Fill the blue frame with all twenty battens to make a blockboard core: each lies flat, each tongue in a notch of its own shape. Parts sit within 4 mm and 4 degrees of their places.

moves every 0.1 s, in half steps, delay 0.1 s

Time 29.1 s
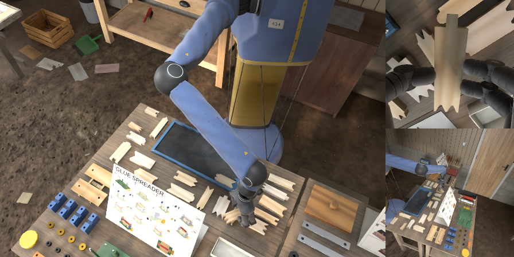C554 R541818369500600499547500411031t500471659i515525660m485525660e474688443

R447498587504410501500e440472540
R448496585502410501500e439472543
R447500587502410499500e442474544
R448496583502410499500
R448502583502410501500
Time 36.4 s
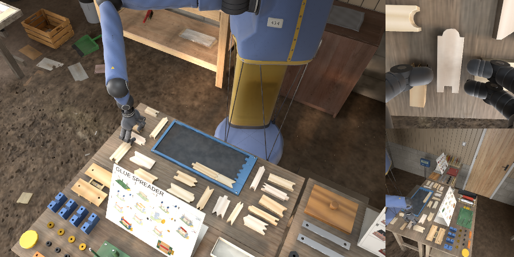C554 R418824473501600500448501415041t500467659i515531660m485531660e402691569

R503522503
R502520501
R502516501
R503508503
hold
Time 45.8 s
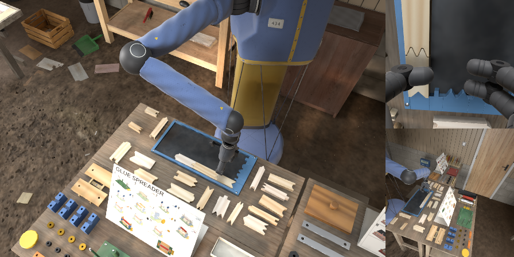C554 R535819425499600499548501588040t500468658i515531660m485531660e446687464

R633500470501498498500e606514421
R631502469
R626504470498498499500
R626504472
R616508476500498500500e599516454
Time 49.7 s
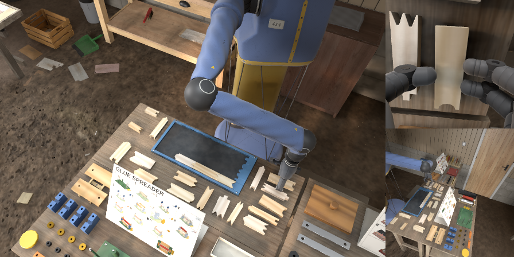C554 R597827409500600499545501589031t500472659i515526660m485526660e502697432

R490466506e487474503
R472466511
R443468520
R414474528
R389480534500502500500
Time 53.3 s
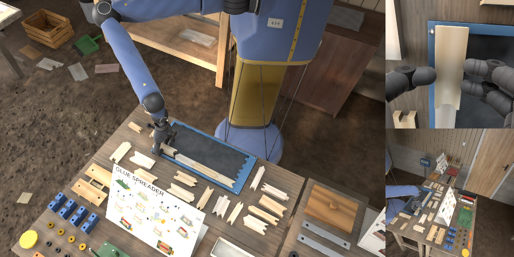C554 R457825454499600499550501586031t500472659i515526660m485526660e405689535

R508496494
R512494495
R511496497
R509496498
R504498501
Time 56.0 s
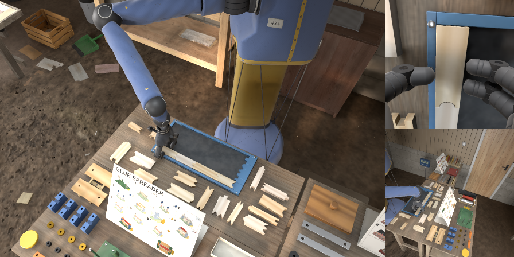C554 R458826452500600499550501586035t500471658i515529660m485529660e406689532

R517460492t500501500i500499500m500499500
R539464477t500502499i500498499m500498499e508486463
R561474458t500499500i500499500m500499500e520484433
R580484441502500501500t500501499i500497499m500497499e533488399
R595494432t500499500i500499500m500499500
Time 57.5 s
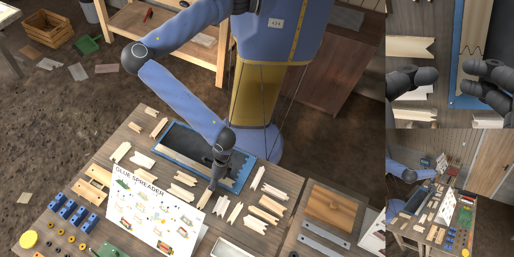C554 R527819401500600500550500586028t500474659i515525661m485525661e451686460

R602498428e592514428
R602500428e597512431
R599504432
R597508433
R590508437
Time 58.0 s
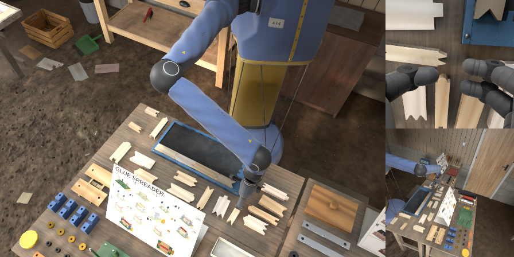C554 R553820382500600500550500586028t500474659i515525660m485525660e473689444

R577506446
R559504460
R542502474
R525500486e530504487
R510498494
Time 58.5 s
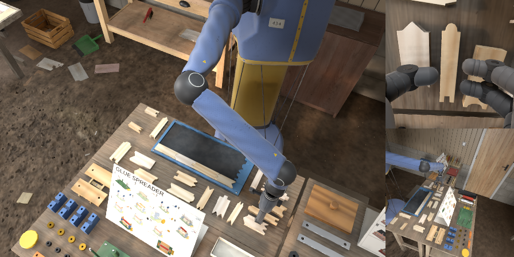C554 R570823370500600500550500586028t500474659i515525660m485525660e494692434

hold
R502496501
hold
hold
hold
hold
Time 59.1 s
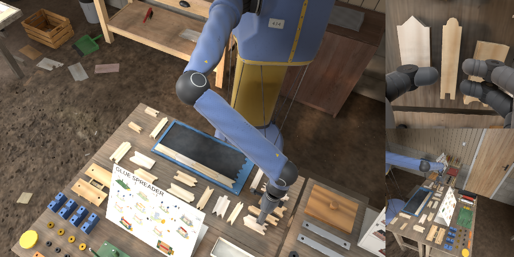C554 R570823370500600500550500586028t500474659i515525660m485525660e495692434

R499498502
hold
R499496502
R501496502
hold
hold
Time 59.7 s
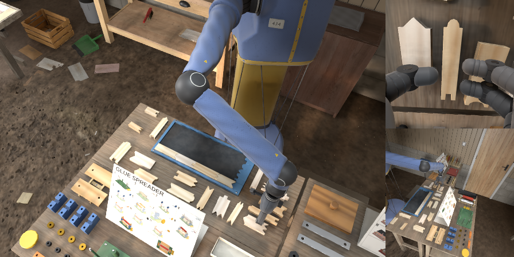C554 R570823370500600500550500586028t500474659i515525660m485525660e494692434

R503504503
R503512503
R503520503
R504522501
R503520503
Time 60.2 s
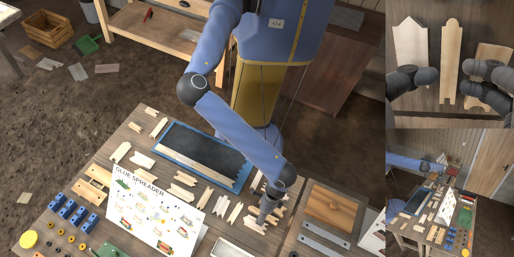C554 R570827370500600500550500586028t500474659i515525660m485525660e496695434

R501516502
R501508502
R503502503
hold
hold
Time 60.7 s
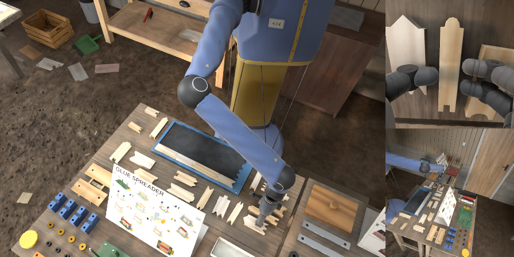C554 R570830370500600500550501586028t500474659i515525660m485525660e496697434

R502498501
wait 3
Rt500505500i500495500m500495500
hold
R501498502m500495500
Rt500503500i500495500m500495500
Rt500499499i500499500m500499500
Rt500502498i500498499m500498499
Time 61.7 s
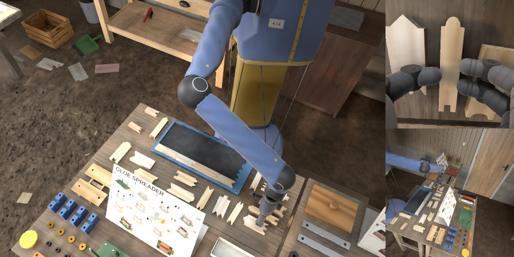C554 R571830370500600499550501586020t500478660i515520660m485520661e496697434

Rt500505496i500497497m500497497
hold
Rt500506497i500495498m500495498
hold
R501494502
R501488502
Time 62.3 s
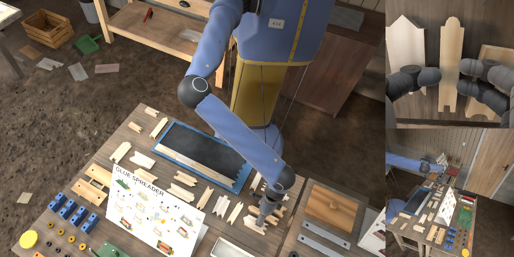C554 R570830370500600500550500586020t500478658i515520660m485520660e496697434

R502482501
R502476501
R498470506
R495466511
R483466526
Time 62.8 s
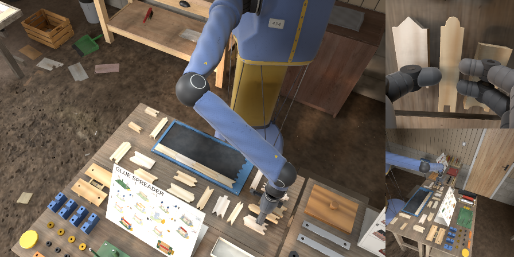C554 R570824371500600499550501586020t500478658i515520660m485520660e493693435

R464468548e449476519
R444472568
R431480585
R422492597
R419498598
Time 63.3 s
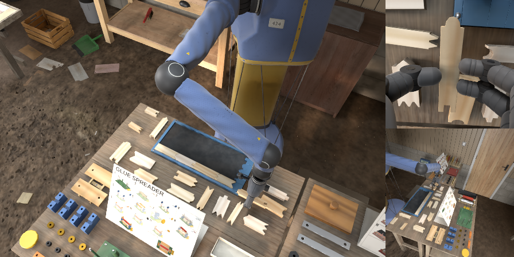C554 R554818390500600498550501586020t500478658i515520660m485520660e471688445

R421504601e408498558
R423508599
R427510592
R437512580
R449510567
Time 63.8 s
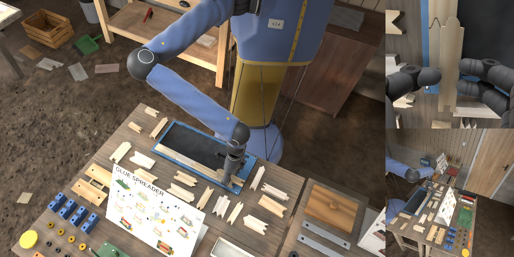C554 R533821416500600499550501586020t500478658i515520660m485520660e447689463

R462506550
R477504531e477500523
R490500516
R498498508
hold
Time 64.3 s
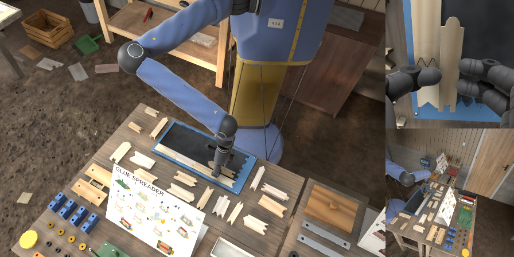C554 R526822423500600499550501586020t500478658i515520660m485520660e441689469

hold
hold
R502496501
hold
R504496499
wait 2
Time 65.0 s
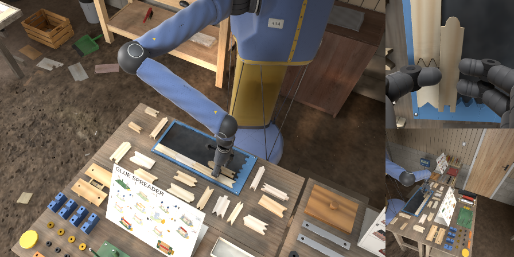C554 R526822423500600499550501586020t500478658i515520660m485520660e441689469

hold
R501500502
R501504502
R501512502500498500500
R501518502
R504516501
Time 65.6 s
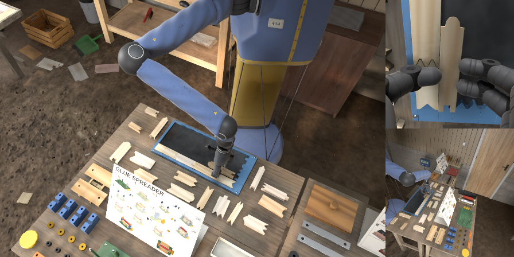C554 R526825423500600500550500587020t500478658i515520660m485520660e441691469

R504512501
R504506499
R505502497
R507498496
R509496496
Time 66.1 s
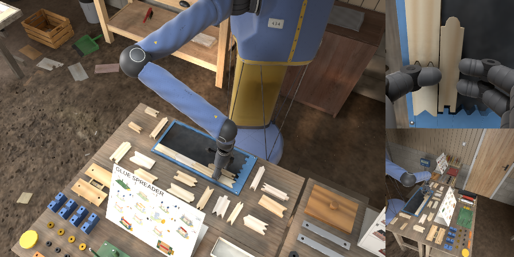C554 R527828422500600500550500587020t500478658i515520660m485520660e443692467

R512496495
R514496495
R514496495t500505498i500494497m500494497
R509498496
R506498500
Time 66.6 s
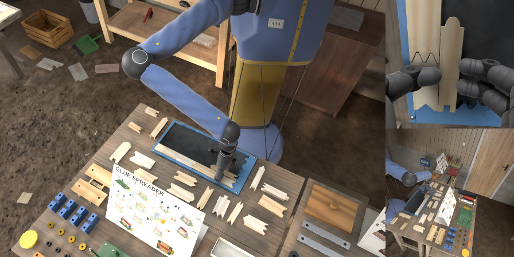C554 R530828421500600500550500587020t500478659i515520660m485520660e445693465

hold
hold
Rt500505498i500496499m500496499
Rt500502499i500499499m500499499
Rt500499500i500501500m500501500
Rt500498500i500503500m500503500
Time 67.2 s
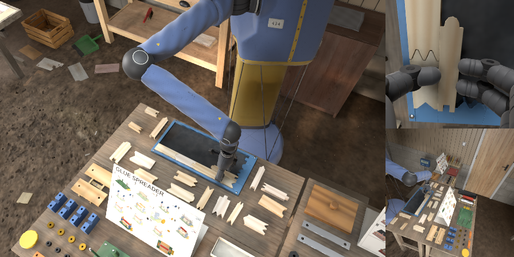C554 R530828421500600500550500587020t500477659i515520659m485520660e445693465

Rt500496500i500504500m500504500
Ri500504500m500504500
hold
Rt500500499
R502496501
R502488501
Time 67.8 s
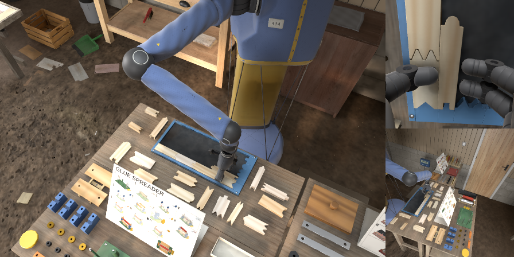C554 R530828420500600500550500587028t500474659i515524660m485524660e445693465

R502478501500502500500
R506470502500506500500e500484500
R512464501500512500500
R529468500500528500500
R545476496499546502500
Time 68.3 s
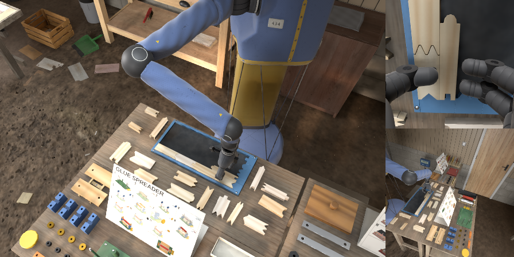C554 R531822420500600499554500584028t500474658i515524660m485524660e445689465

R560486491501564502500
R573494491500576500500e548516459
R577500492500580500500e550522460
R575502491500582500500e552528462
R577506492500584500500e554532463
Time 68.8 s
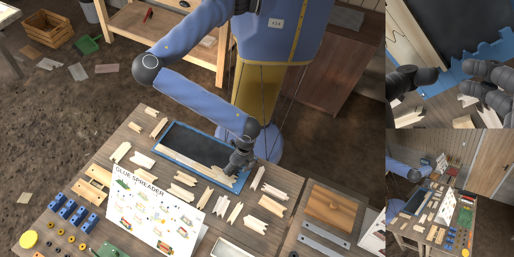C554 R550819417499600500596501529028t500474658i515524660m485524660e460694453

R572508493500578500500e556522463
R566508493500570500500e556496463
R558506493498562499500e552494469
R545504496498548499500e536512481
R529504500500532500500e519518491
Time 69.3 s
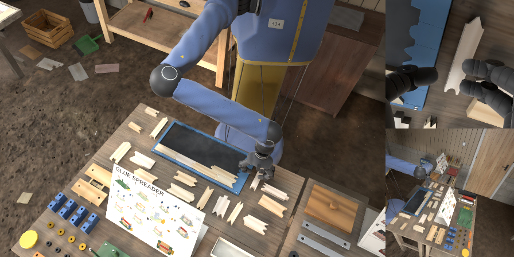C554 R568822415499600500592501462028t500474658i515524660m485524660e474696444

R516500500500518500500e512512495
R508498500500508500500e502504499
R506498502498504499500
hold
R502496501
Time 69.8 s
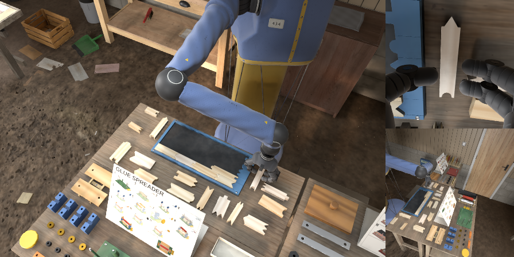C554 R571823415499600500587501450028t500474658i515524660m485524660e476697443

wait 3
R501498502
R501498504
hold
R501498502
hold
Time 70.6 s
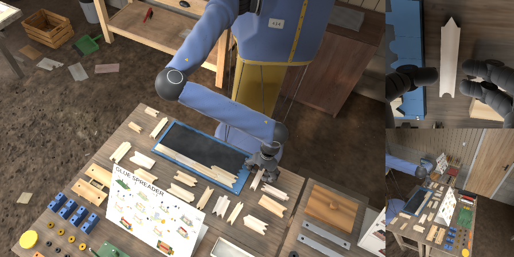C554 R571823415499600500587500450028t500474658i515524660m485524660e476697443

hold
R501504502
R501512502
R501520504
R501524502
R501522502
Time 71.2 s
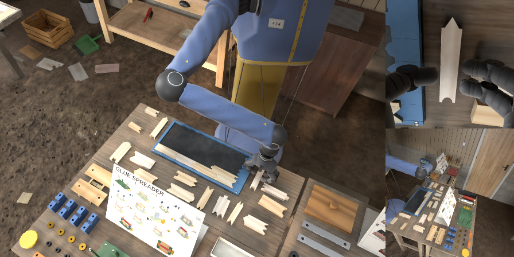C554 R571827415499600500587501450028t500474658i515524660m485524660e476700443

R503516503500500500500
R503508503
R502502501
R502500501
hold
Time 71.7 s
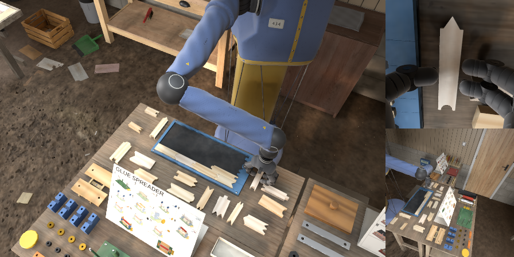C554 R571830415499600500587501450028t500474658i515524660m485524660e477702443

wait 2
Rt500506500i500496500m500495500
R501496502
Ri500496500
Rt500499500i500496500m500499500
Ri500499500
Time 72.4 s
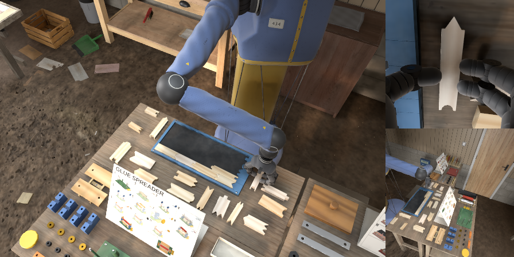C554 R571830415499600500587501450020t500478659i515521660m485521660e477702443

Rt500502498i500498499m500498499
Rt500505497i500497498m500496498
Rt500506497i500496498m500495498
Ri500495498
hold
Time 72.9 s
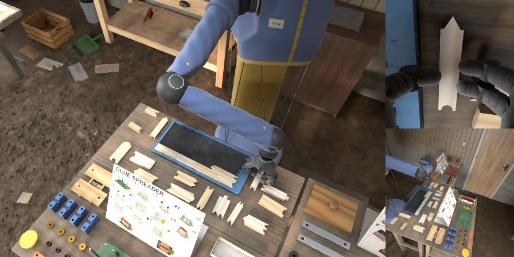C554 R571830415499600500587501450020t500478658i515520660m485520660e477702443

R501496502m500494498
R501490502
R502482501
R502476501
R499470504500496500500
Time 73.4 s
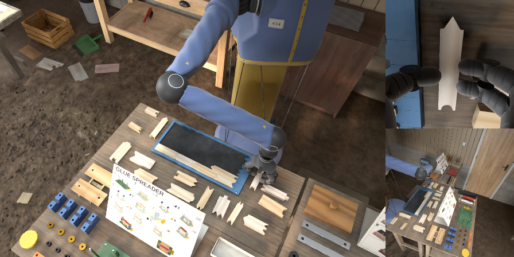C554 R571828415500600500587500450020t500478658i515520660m485520660e476700443

R492466506500492500500e484476506
R470466511500482500500e467470516
R442468522500462500500e444466530
R413472530500444500500
R394482538502432501500
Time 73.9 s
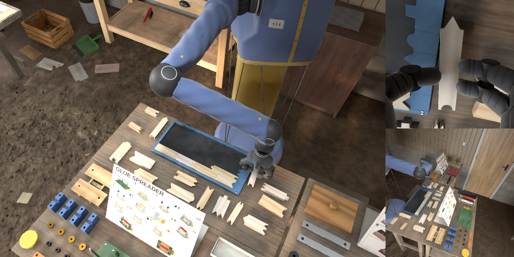C554 R561820418500600499596500471020t500478658i515520660m485520660e464692450

R386488540502426501500
R386498540502426501500e407478574
R390502539500428500500e415480576
R395504536499430502500
R394508538499430502500
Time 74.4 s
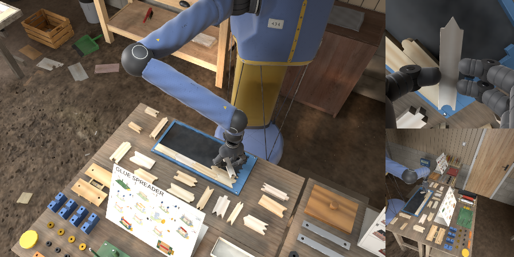C554 R529819429500600500592500539020t500478658i515520660m485520660e439686471

R397510534500434500500e429496585
R404510532502438501500e439496579
R426508528501452502500e456496563
R447506521499464502500
R470500513499478502500
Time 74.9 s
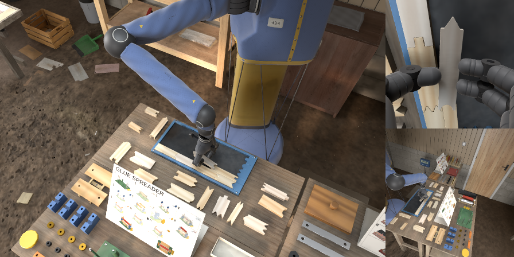C554 R504822437500600500557500582020t500478658i515520660m485520660e424685491

R486496507500490500500
hold
hold
R502502501499498502500
R501506502
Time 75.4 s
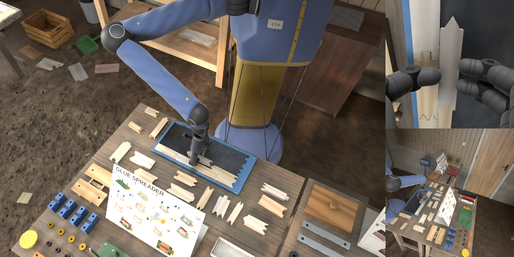C554 R500822438500600500551500586020t500478658i515520660m485520660e423685493

R503512503
R503516503
R502516501
R502512499
R507506496
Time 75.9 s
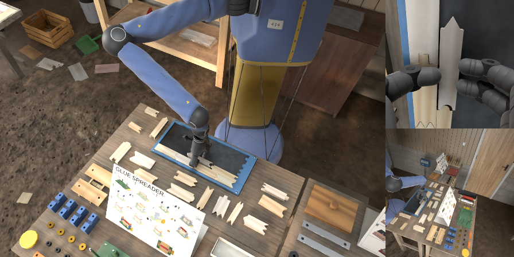C554 R500827438500600500550501587020t500478658i515520660m485520660e424688491

R512500493
R510498494
R507498498
hold
hold
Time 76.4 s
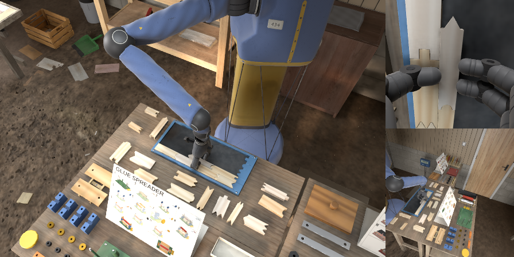C554 R502828436500600500550501587020t500478658i515520660m485520660e425688489

hold
Rt500503499i500498499m500497499
Rt500501500i500499500m500499500
Rt500498500i500502500m500502500
Rt500497500i500503500m500503500
Rt500496500i500504500m500505500
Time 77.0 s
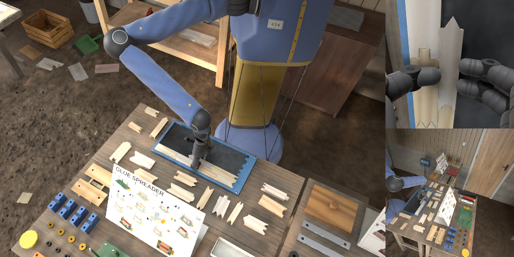C554 R502828436500600499550501587021t500477659i515521660m485521660e425688489

Ri500503500
Rt500499500i500502500
hold
R503492503
R503484503
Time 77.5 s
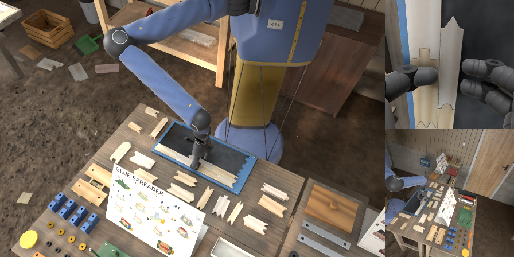C554 R502828436500600499550501587029t500474659i515524660m485525660e425688489

R504474499500502500500
R506464491500508500500
R518464472500520500500e513484481
R536470445500540500500e533486453
R551480419500560500500
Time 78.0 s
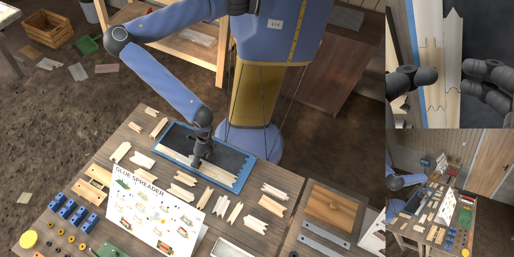C554 R505820432500600499560501580029t500474659i515524660m485525660e426685488

R563490399500574500500
R570496386500584500500
R570502386499586502500e582520412
R570504386499586502500e588524414
R570504386499584502500e589528425
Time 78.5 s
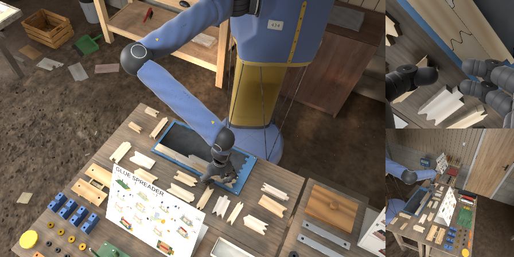C554 R525820399499600501600500508029t500474659i515524660m485525660e450689461

R564506393498578501500e584534434
R557508406498570501500e580534443
R548506424498558501500e565528460
R536504443496544501500e550524470
R522502466496528501500e529518483
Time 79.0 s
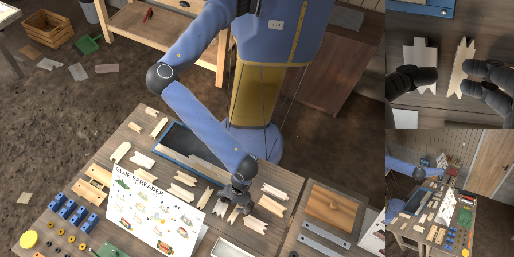C554 R538822376499600502588501452029t500474659i515524660m485525660e468695447

R511498482498514499500
R503498495
hold
R501498502498500501500
hold
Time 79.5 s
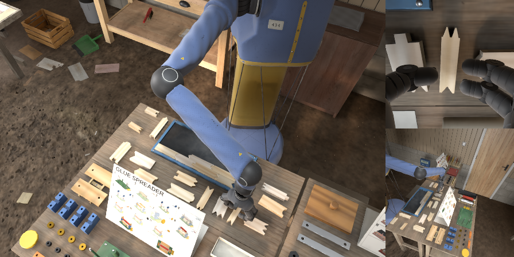C554 R540823372499600500583501444029t500474659i515524660m485525660e472697445

hold
R501504502
R499510502
R501518502500502500500
R502522501
